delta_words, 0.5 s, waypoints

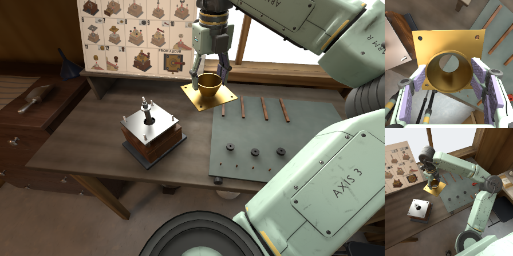R 48 275 428, 1 100 0, 91 0 42, 74. Base. Camera 487, 0 75 66, 100 0 0

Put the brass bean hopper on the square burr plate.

R left 172 up 69 near 59 ccw 20 close 10 B500500500
